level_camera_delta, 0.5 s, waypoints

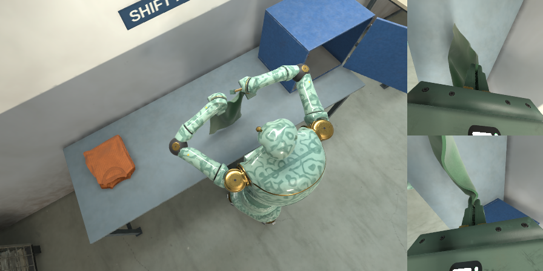R 117 1104 736, -5 89 46, -44 -43 79, 3. L -61 1104 639, -15 90 41, -45 -43 78, 3. Base. Camera 1547, -10 92 39, 99 11 0

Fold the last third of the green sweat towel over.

R542494432500501499497 L536493429499501501497 B500500500
